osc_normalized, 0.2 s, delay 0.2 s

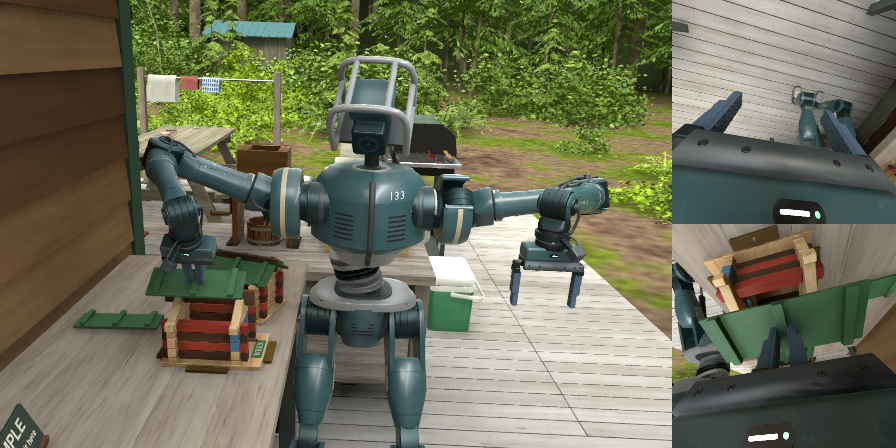R 271 -397 218, -48 -1 -88, 0 -100 1, 13. L 362 357 238, 0 0 -100, 0 -100 0, 110. Base. Camera 1485 -73 722, -96 -1 -29, -2 100 4

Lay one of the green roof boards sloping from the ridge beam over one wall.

[-0.003, 0.013, -0.151, -0.004, 0.011, 0.002, 1.00, 0.000, 0.000, 0.000, 0.000, 0.000, 0.000, -1.00, 0.000, 0.000, 0.000]
